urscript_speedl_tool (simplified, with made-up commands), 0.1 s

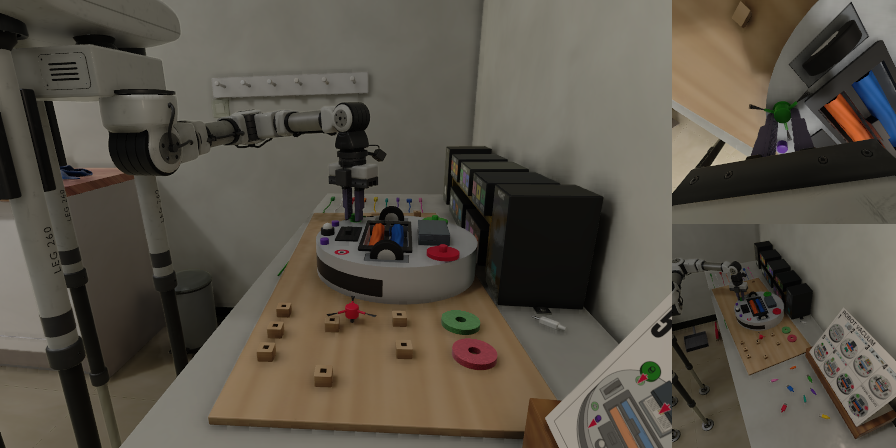R 37 240 868, 2 100 1, 76 -1 -65, 20. Base. Camera 339, -1 29 96, 100 2 0

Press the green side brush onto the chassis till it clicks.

speedl(in_tool([-0.003, 0.000, 0.006, 0.00, 0.00, 0.00]), a=5)
rq_move(255)
set_base([0.000, 0.000, 0.00])
